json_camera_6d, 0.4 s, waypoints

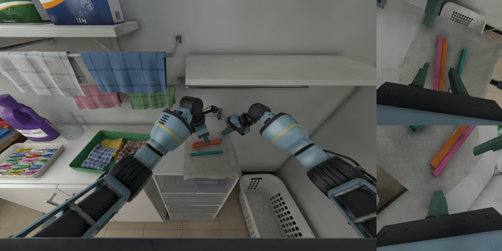R 198 40 693, -55 48 69, -78 -60 -20, 0. L 89 59 620, 37 64 67, 14 68 -72, 46. Base. Head 0 43. Camera 1397, 0 -73 -68
{"right": {"position": [0.198, 0.040, 0.693], "rotation": [-0.317, 0.645, -0.696, -0.775, -0.599, -0.201], "gripper": 0.000}, "left": {"position": [0.089, 0.059, 0.620], "rotation": [0.917, -0.365, -0.161, 0.142, 0.676, -0.723], "gripper": 0.046}, "base": [0.000, 0.000, 0.000], "head": [0.001, 0.749]}

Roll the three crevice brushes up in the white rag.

{"right": {"position": [0.198, 0.042, 0.694], "rotation": [-0.318, 0.643, -0.697, -0.776, -0.598, -0.199], "gripper": 0.000}, "left": {"position": [0.088, 0.069, 0.624], "rotation": [0.905, -0.412, -0.110, 0.213, 0.661, -0.720], "gripper": 0.046}, "base": [0.000, 0.000, 0.000], "head": [-0.002, 0.748]}
